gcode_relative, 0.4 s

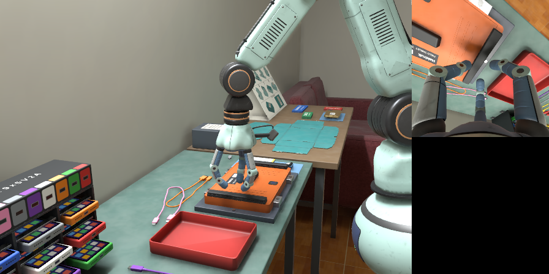R 319 135 82, 1 0 -100, 1 100 0, 40, tips 0 -27 147, 24 14 146, -24 14 146. Base. Camera 43 994 445, 37 -89 -26, -93 -37 -3

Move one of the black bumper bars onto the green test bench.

G91 G1 X-0.7 Y1.1 Z-7.9 A0.0 B0.0 C0.0 S39.9
